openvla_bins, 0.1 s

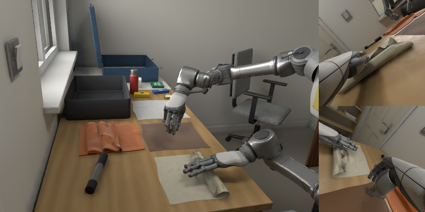R 61 95 1058, -9 95 29, -52 20 -83, 26, tips 15 29 134, 26 71 135, 7 72 135, -11 43 71. L 178 264 913, -40 88 27, 90 31 32, 38, tips 31 -107 98, 29 -155 105, 5 -166 110, -19 -157 105. Base. Camera 551, 5 -93 -36

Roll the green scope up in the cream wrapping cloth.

128 128 128 128 128 128 65 128 128 128 128 128 128 128 128 128 128 128 128 130 128 128 128 128 128 103 128 129 128 128 128 128 128 128 128 128 128 128 128 128 128
